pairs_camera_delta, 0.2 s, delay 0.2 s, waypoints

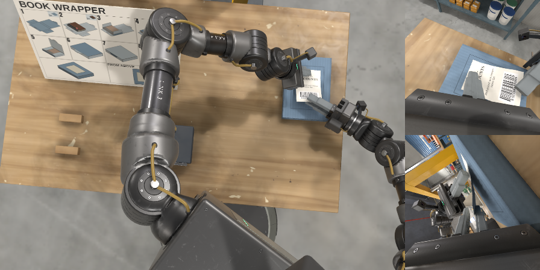R 323 -104 1209, -82 -52 23, -1 42 91, 13. L 317 -190 1241, 65 -1 76, 11 99 -8, 0. Base. Camera 1270, 0 -8 -100

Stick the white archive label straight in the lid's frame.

R: position x=+0 y=-2 z=-2 rotation rx=-0.3 ry=-0.8 rz=+0.4 grip=+26 | L: position x=+0 y=+0 z=+2 rotation rx=-0.1 ry=-0.7 rz=+0.6 grip=+1 | base forward=+0 left=+0 turn_left=+0.0
